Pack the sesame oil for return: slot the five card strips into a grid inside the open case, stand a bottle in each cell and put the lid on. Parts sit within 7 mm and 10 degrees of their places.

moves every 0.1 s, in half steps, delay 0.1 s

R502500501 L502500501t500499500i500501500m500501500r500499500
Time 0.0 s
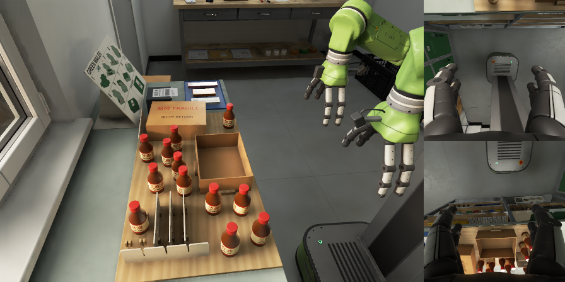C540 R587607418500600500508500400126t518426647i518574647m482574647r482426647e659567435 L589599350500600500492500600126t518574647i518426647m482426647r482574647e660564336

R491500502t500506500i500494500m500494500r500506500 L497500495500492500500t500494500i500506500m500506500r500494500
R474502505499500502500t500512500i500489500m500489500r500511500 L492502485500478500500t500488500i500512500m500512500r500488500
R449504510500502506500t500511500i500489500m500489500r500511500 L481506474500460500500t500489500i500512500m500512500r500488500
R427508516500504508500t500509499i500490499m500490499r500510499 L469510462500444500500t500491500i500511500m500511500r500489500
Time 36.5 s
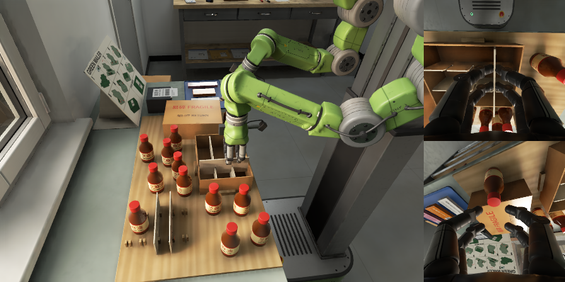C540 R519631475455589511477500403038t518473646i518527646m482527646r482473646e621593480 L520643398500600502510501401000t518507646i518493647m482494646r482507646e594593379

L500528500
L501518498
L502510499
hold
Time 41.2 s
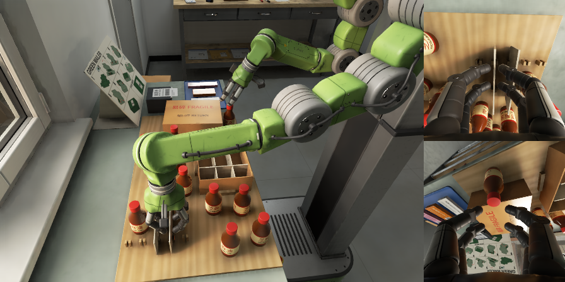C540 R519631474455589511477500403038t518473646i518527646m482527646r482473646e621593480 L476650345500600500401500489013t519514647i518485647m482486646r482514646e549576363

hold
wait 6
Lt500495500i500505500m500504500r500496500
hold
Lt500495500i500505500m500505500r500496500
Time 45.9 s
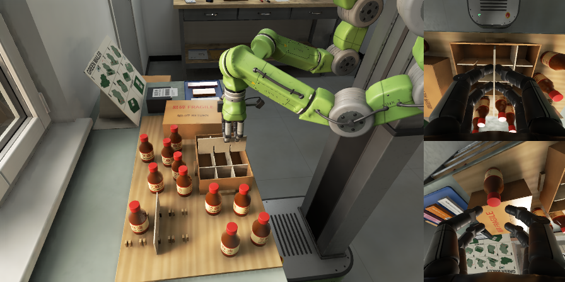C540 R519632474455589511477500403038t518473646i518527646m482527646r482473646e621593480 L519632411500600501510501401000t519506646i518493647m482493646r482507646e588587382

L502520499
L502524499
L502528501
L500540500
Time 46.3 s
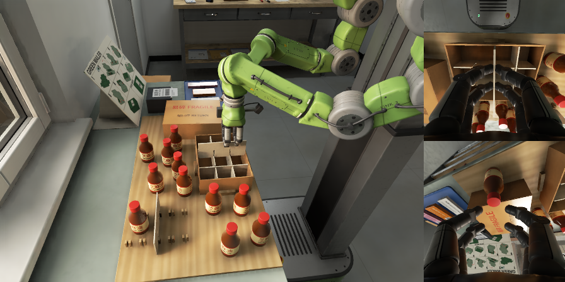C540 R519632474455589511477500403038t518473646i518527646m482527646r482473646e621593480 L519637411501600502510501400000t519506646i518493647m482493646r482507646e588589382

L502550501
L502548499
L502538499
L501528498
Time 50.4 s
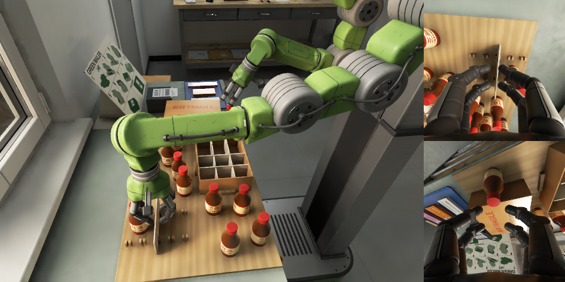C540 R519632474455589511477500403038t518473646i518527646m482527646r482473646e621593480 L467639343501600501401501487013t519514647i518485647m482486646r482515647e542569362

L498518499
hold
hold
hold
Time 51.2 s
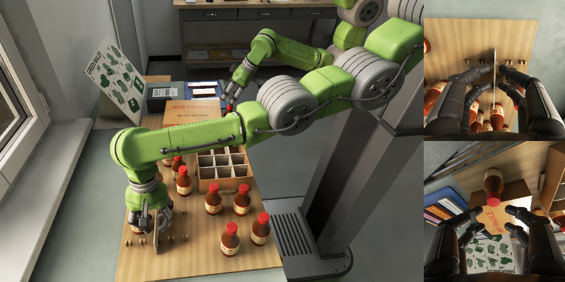C540 R519632474455589511477500403038t518473646i518527646m482527646r482473646e621593480 L466646342501600501401501489013t519514647i518485647m482486646r482515647e540569361

L502524501e496500501
L501516502e496498501
L504508501e498498501
L504502501
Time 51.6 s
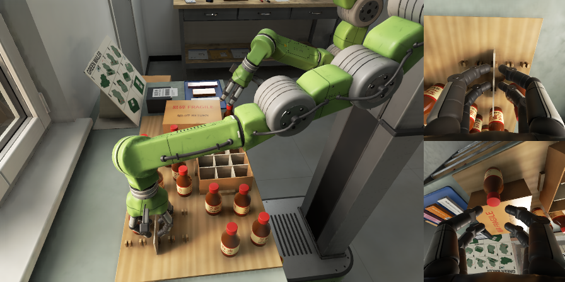C540 R519632474455589511477500403038t518473646i518527646m482527646r482473646e621593480 L466651342500600501401501489013t519514647i518485647m482486646r482515647e539569360

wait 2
Lt500497500i500503500m500502500r500497500
Lt500495500i500505500m500504500r500494500
Lt500495500i500506500m500504500
Lt500495500i500506500m500505500r500494500
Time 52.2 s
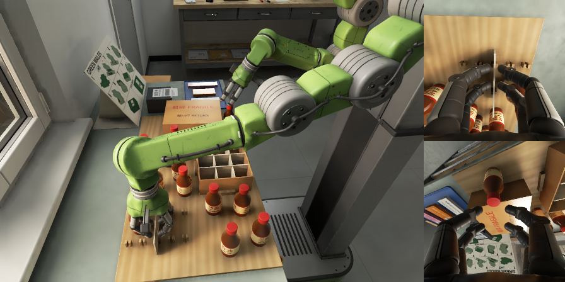C540 R519632474455589511477500403038t518473646i518527646m482527646r482473646e621593480 L466651342500600501401500489008t519511647i518487647m482487646r482513647e539569360

Lt500495500i500506500m500505500r500494500
Lt500495500i500505500m500505500
Lt500498499i500503498m500502499r500497498
Lt500494497i500511495m500509496r500490495
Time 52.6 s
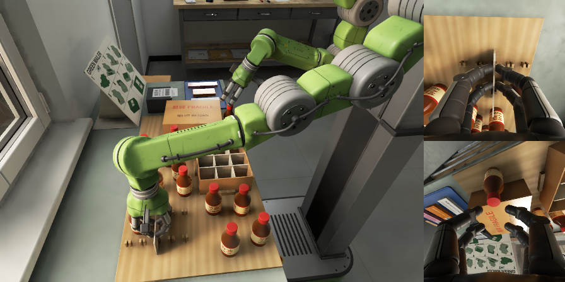C540 R519631474455589511477500403038t518473646i518527646m482527646r482473646e621593480 L466651342500600501401500489000t519507648i518491648m482491647r482508648e539569360

Lt500489494i500518491m500516492r500483491
Lt500486492i500522488m500519489r500480489
L502494501i500521489m500519490
L502480501r500481490
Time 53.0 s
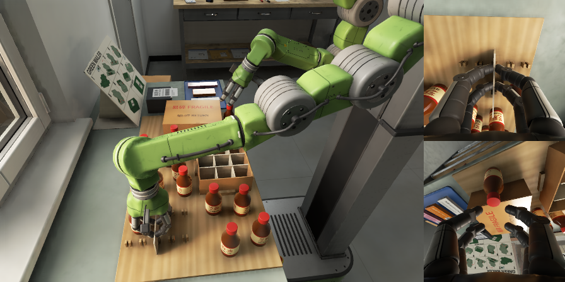C540 R519632474455589511477500403038t518473646i518527646m482527646r482473646e621593480 L466651342500600501401500489000t519506646i518493647m482493646r482506646e539569360

L502460501500498500500m500518491
L502440501500490500500
L505426504500480500500
L509412511500468500500
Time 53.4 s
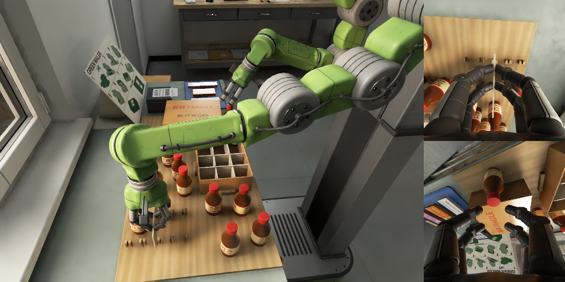C540 R519632474455589511477500403038t518473646i518527646m482527646r482473646e622593480 L466641342500600501401500484000t519506646i518493647m482493646r482506646e540568361

L516404523501456498500
L530414546501450498500
L543432568501448498500
L552460581501450496500
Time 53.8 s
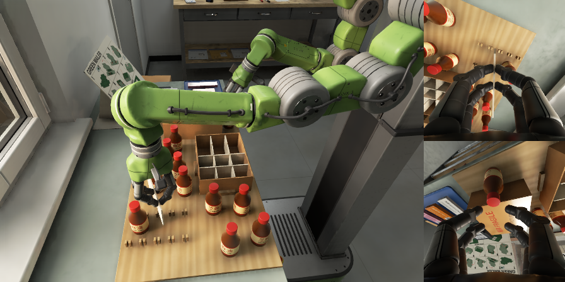C540 R519632474455589511477500403038t518473646i518527646m482527646r482473646e621593480 L471623349499600500411499454000t519506646i518493647m482493646r482506646e545566364

L556480589501454496500
L558494594501456496500
L560498594501458498500
L561500592501460498500
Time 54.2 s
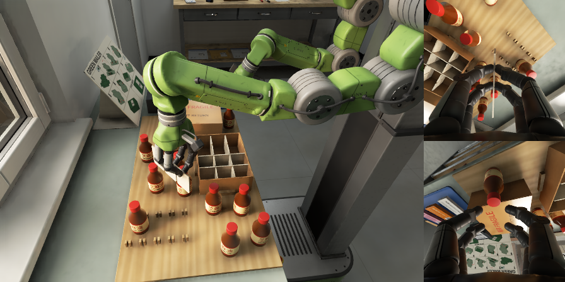C540 R519632474455589511477500403038t518473646i518527646m482527646r482473646e621593480 L482619368499600500431500427000t519506646i518493647m482493646r482506646e557571372

L561500592503460497500
L560500594503460497500
L558500594501460498500
L558502594501460498500
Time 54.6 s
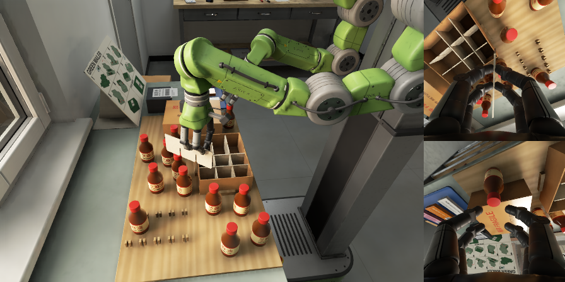C540 R519632474455589511477500403038t518473646i518527646m482527646r482473646e621593480 L495619387499600501455500411000t519506646i518493647m482493646r482506646e568576379

L559500592502460499500
Re500502500 L561500592502460499500e538504519
L561502592501458498500e532500518
L561506592501458496500e529504517
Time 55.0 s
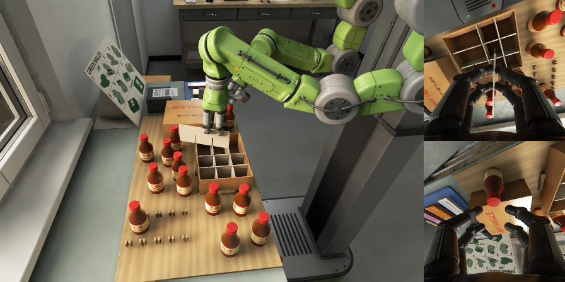C540 R518631474455589511477500403038t518473646i518527646m482527646r482473646e621593480 L507619407499600501483500401000t519506646i518493647m482493646r482506646e577579384

L556514587502458499500e525510515
L545536569502468499500
L532556547502482499500
L516552523502492499500
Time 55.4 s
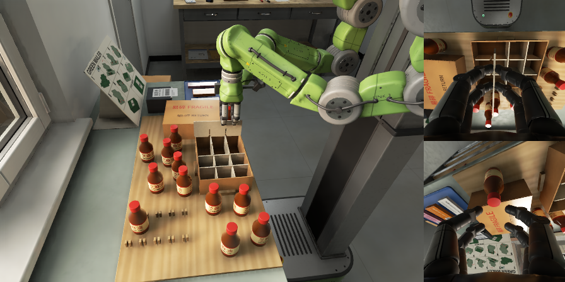C540 R519632475455589511477500403038t518473646i518527646m482527646r482473646e621593480 L517624423500600501509501400000t519506646i518493647m482493646r482506646e582582387

L506536508
L502518501
hold
hold
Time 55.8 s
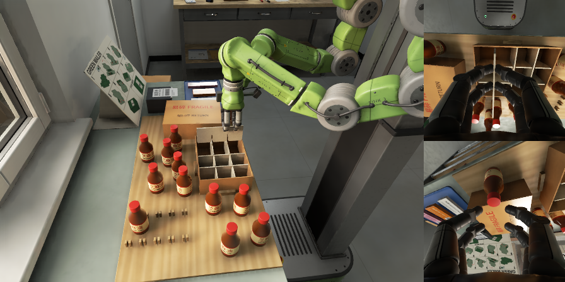C540 R519632474455589511477500403038t518473646i518527646m482527646r482473646e621593480 L518631425500600501511501401000t519506646i518493647m482493646r482506646e583587387

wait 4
L501500498
hold
hold
hold
R502512499 L502506499
R502526501 L502514499500498500500
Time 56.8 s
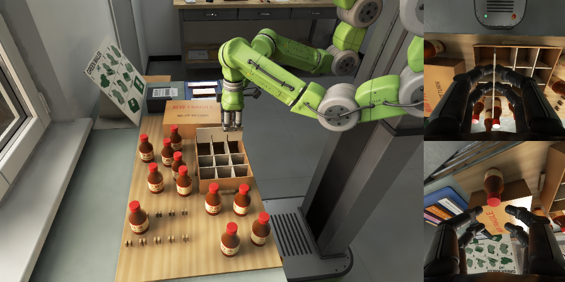C540 R519632474455589511477500403038t518473646i518527646m482527646r482473646e621593480 L518631425500600502511502401000t519506646i518493647m482493646r482506646e583587387

R502530501 L502518499
R502524501 L502518499
R501512498 L502522501
L502530499
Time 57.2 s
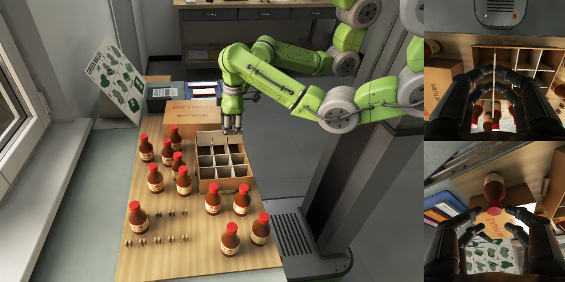C540 R519638475455589511477500403038t518473646i518527646m482527646r482473646e622594480 L519635425500600502512502401000t519506646i518493647m482493646r482506646e584589387

R502500499 L501540498
L501548498
L502546501
L502540501
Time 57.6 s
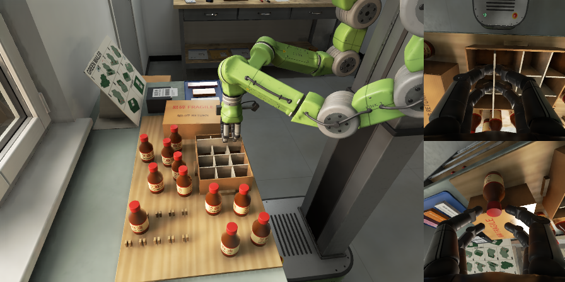C540 R519638474455589511477500403038t518473646i518527646m482527646r482473646e622594480 L519644425501600501512501401000t519506646i518493647m482493646r482506646e584592386

L501528498
L502518499
L502508499
hold
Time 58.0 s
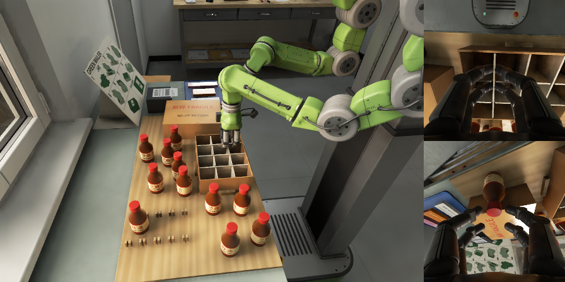C540 R519638474455589511477500403038t518473646i518527646m482527646r482473646e622594480 L519650425500600502512502401000t519506646i518493647m482493646r482506646e585594386

hold
Rt500504500i500495500m500495500r500505500 Lt500493497i500511495m500510496r500491496
R500500500t500510500i500489500m500489500r500510500 Lt500499500i500501500m500501500r500499500
R500502500t500511500i500489500m500488500r500511500 Lt500501500i500499500m500499500r500501500
Rt500510500i500490500m500490500r500510500 Lt500501500i500498500m500498500r500501500
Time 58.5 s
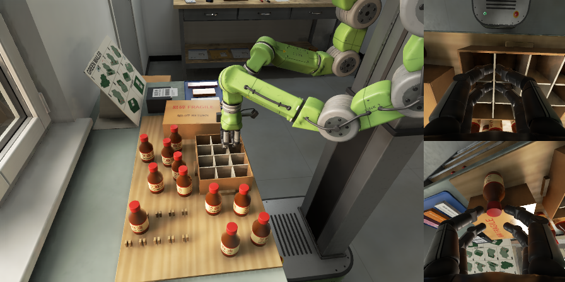C540 R519638475455589511477500403030t518477646i518523646m482523646r482477646e622594480 L519650425500600502512502401000t519507647i518492647m482492646r482507647e585594386

Rt500504498i500490496m500492496r500508497 Lt500502499i500498499m500498499r500502499
R502498499t500514493i500475488m500480489r500520490 L500498500t500503499i500498499m500498499r500502499
R502486499499498502500t500524487i500463478m500470481r500530481 L500478500499502502500t500509500i500492500m500492500r500509500
R501468498499494502500t500526487m500475485 L495458495500504506500t500513500i500487500m500486500r500514500
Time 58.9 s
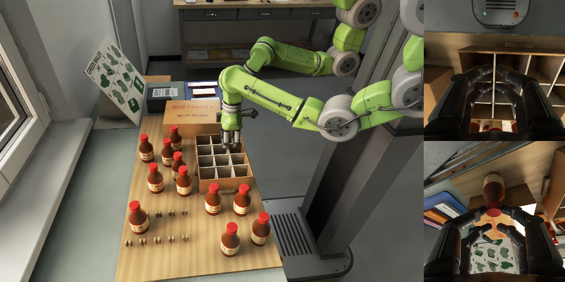C540 R519638474455589511477500403021t518480646i518518646m482508642r482491643e622594480 L519650425500600502512502401003t519509646i518490646m482490646r482509646e585594386

R502454494500484500500t500528486i500463479m500477487r500524486 L477452473502512513500t500515501i500485500m500484501r500516501
R504448487500474500500 L453454445502520521500m500489501
R503450474502466501500 L437462428501524525500
R503456459502464501500t500527487e487500502 L429468421501524525500t500502500r500503500
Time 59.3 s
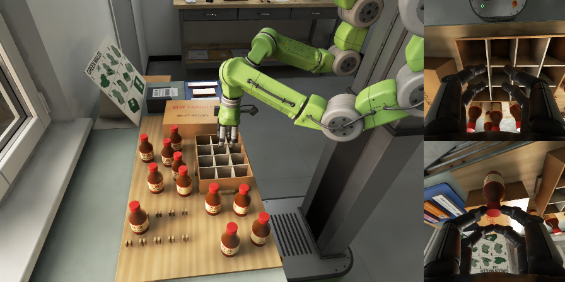C540 R519630473453588505488500401019t519482646i518517646m482505641r482495641e622593479 L513641419491600503503504400033t519525647i518476646m482475646r482524647e587593384

R503464445500462500500 L427472421501524525500e499498483
R504474437498462499500e479504515 L425470420502524528500e497496482
R503478430498462499500e475504516 L425470420502526528500
R506480429500462500500 L427472421501524527500
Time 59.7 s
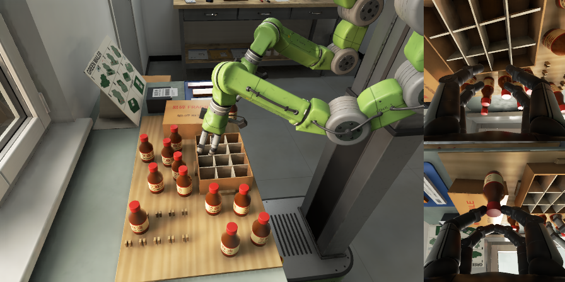C540 R519622462454588493516500401019t519482646i518517646m482505641r482495641e620593480 L497634403474596509484504401038t519527647i518473646m482473647r482527647e586592380

R506480429500462500500 L430472424501522527500
R506480429500462500500 L440482433501520525500
R504480428498464499500 L461500455501514517500
R503480430499464498500 L481514480
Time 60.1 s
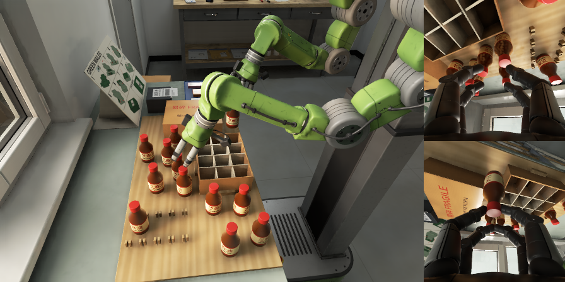C540 R520618447457588481542501409019t519482646i518517646m482505641r482495641e613594483 L482629387459590516467501406038t519527647i518473646m482473647r482527647e582592377

R505486439500466500500 L495514495
R506492450500470500500 L502504501499500502500
R506504466498480499500 L504500501
R503514482
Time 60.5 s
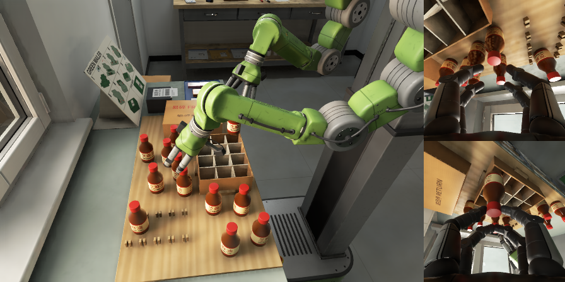C540 R521616433464589471563501422019t519482646i518517646m482505641r482495641e605594482 L479631385456588517464500407038t519527647i518473646m482473647r482527647e581593376

R502512494
hold
hold
hold
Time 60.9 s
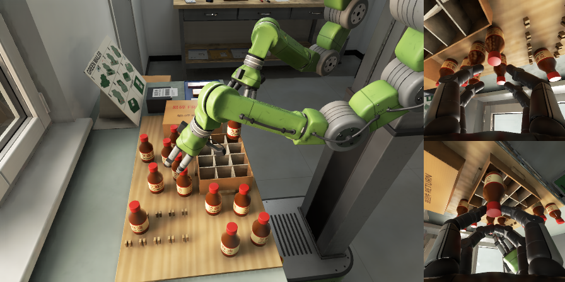C540 R521618431465589469566500425019t519482646i518517646m482505641r482495641e605595482 L479632385456588517464500407038t519527647i518473646m482473647r482527647e581593376

hold
hold
R504498501 L504498501
hold
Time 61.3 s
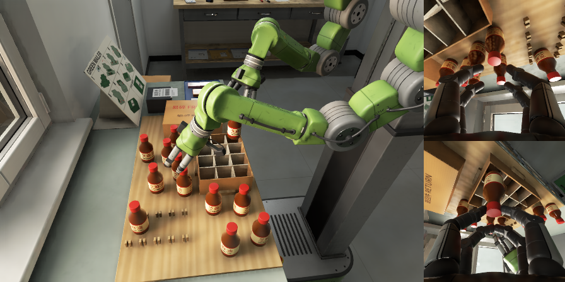C540 R521618431465589469566500425019t519482646i518517646m482505641r482495641e605595482 L479632385456588517464500407038t519527647i518473646m482473647r482527647e581593376

hold
L502498501
hold
R502500501 L502500501
R502514499 L502512501
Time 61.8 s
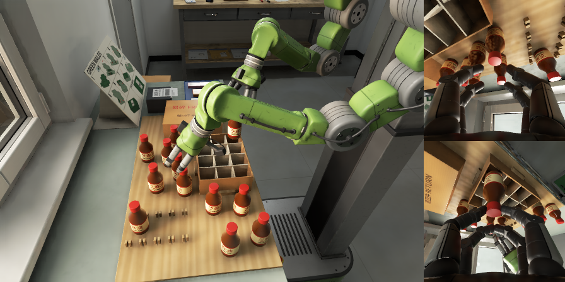C540 R521618431465589469566500425019t519482646i518517646m482505641r482495641e605595482 L479631385456588517464500407038t519527647i518473646m482473647r482527647e582593376

R501530498 L500524500
R501550498 L500528500
R502564501 L502524501
R504560501
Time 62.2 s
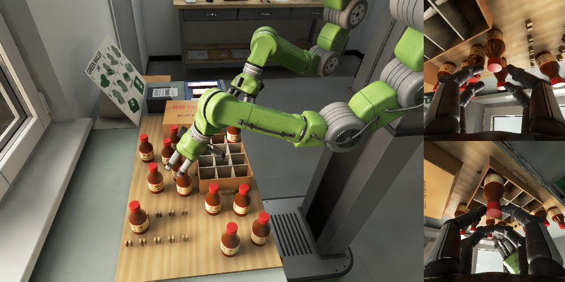C540 R521627430465589470566500425019t519482646i518517646m482505641r482495641e606596483 L479637385456588517464500407038t519527647i518473646m482473647r482527647e582594376

R504546501 L502502501
R504534501
R502522501
R502510501
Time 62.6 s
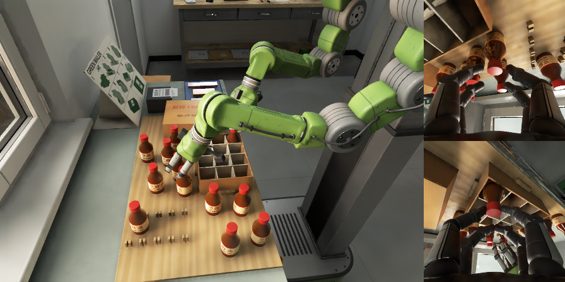C540 R521636430465589469566500425019t519482646i518517646m482505641r482495641e609598485 L479638385456588517464500407038t519527647i518473646m482473647r482527647e582595376

hold
hold
hold
Rt500514495i500480492m500488494r500513494 L502500501t500494500i500505500m500506500r500494500
Rt501500500i500499500m500499500r500501500 Lt500488500i500511500m500512500r500488500
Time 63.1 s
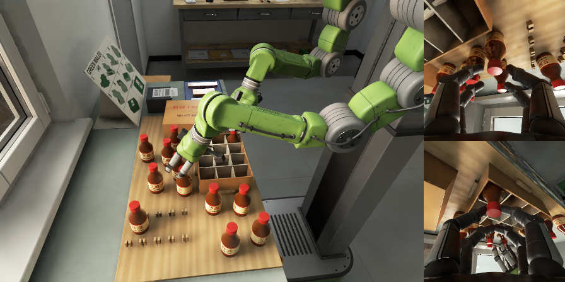C540 R521637430465589469566500425019t519482646i518517646m482505641r482495642e609598485 L479638385456588517464500407037t519527647i518473646m482473647r482527647e582595376

Rt500499500i500501500m500501500r500499500 L502502501t500487500i500512500m500513500r500488500
R502502501t500499500i500501500m500501500 Lt500496499i500504499m500505499r500495499
Rt500498499i500501499m500501499r500499499 Lt500490495i500516494m500514494r500486494
R500498500t500497500i500501500m500502500r500498500 L502498501t500480489i500530484m500526485r500474485
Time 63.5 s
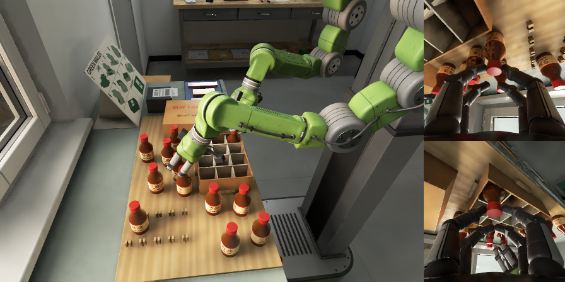C540 R521637430465589469566500425024t519480646i518520646m482507642r482493642e610598485 L479638385456588517464500407023t519519647i518480647m482485646r482516646e582595376

R500482500t500492500i500507500m500513502r500487502 L502484501t500473486i500537479m500532481r500468481
R498462499t500494501i500508501m500516504r500485504 L502466501500502500500m500522486r500478486
R481446494500504500500t500497501i500505500m500515504r500486503 L502444499500504500500t500472486i500538479m500523486r500477486
R460444487500508500500m500510502r500491502 L504424499500506500500
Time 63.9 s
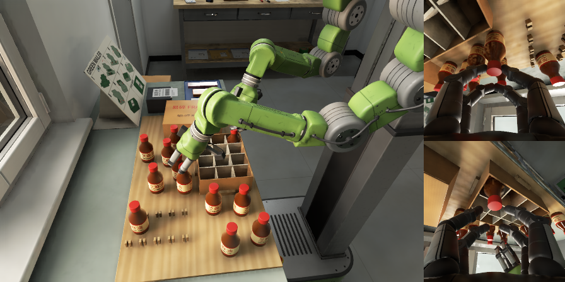C540 R520632430465589469566500424037t519473646i518526647m482519644r482481645e609597484 L479634385456588517464500407020t519517646i518481646m482495641r482505641e582594376

R433466479500508500500m500505501r500495501 L508414502500508500500
R413492475500506500500m500503501r500497501 L519412506500510500500
R403506474500506500500 L546434513500512500500
R405508475499508502500r500499500 L574466519500512500500
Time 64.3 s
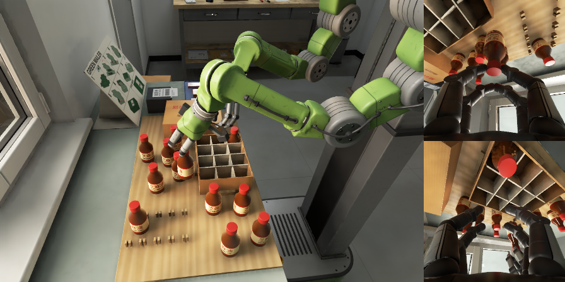C540 R504627426464589471561500421038t519473647i518527646m482526646r482474646e594598477 L482616386457588520458500409020t519517646i518481646m482495641r482505641e580590376

R408508474499508502500r500499500 L581492523501510498500
R408508474499508502500 L571508520501508498500
R403510474501508502500 L544518513
R403510474499508502500 L519522506
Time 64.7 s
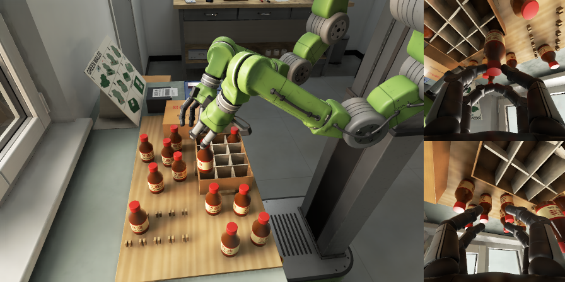C540 R484629420462589473557500418038t519473647i518527646m482527647r482473646e576598468 L497616390458588523452500412020t519517646i518481646m482495641r482505641e592591376

R412510475499506502500
R425508479499506502500 L502504501
R450504486
R473500492499502502500
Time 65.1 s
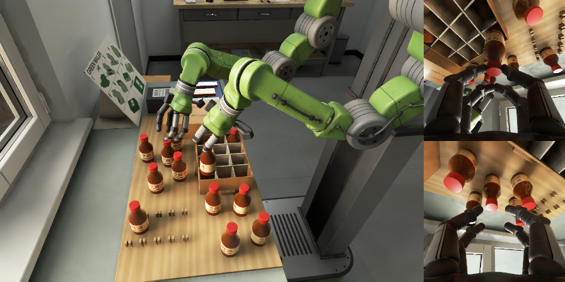C540 R465631415461589475553500415038t519473647i518527646m482527647r482473646e560594462 L497618390459588523452500412020t519517646i518481646m482495641r482505641e595592377

R490500497
hold
hold
hold
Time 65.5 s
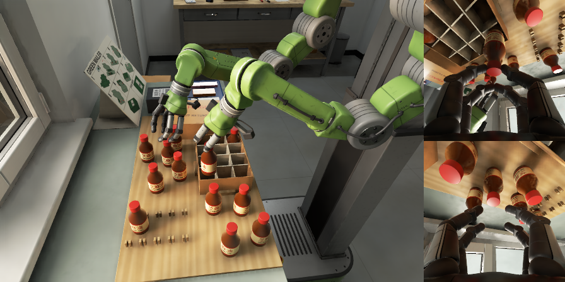C540 R463631414460588475553500415038t519473647i518527646m482527647r482473646e557593460 L498618390459588523452500412020t519517646i518481646m482495641r482505641e595592377

hold
hold
R501512502 L502512501
R501526502 L500532500
